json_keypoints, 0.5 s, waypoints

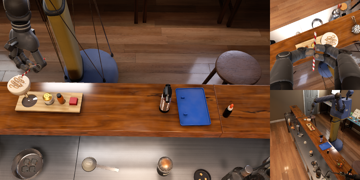R -107 -944 534, -15 -22 -96, -83 56 0, 0, tips 0 -13 158, 15 8 160, -15 9 160. Base. Camera 203 -1598 1308, 9 54 -84, 99 -15 0
{"arm": {"points": [-89.2, -917.6, 649.9, -98.8, -949.9, 534.3, -115.4, -938.7, 534.3], "thumb": [0.0, -12.6, 158.3], "index": [15.2, 8.0, 160.1], "middle": [-15.2, 8.5, 159.6]}, "base": [0.0, 0.0, 0.000]}

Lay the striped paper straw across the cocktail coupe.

{"arm": {"points": [-195.5, -938.8, 618.3, -189.6, -946.7, 498.2, -205.5, -934.5, 498.3], "thumb": [0.0, -10.2, 157.3], "index": [15.2, 5.2, 158.8], "middle": [-15.2, 6.7, 158.7]}, "base": [-0.1, -0.1, -0.001]}
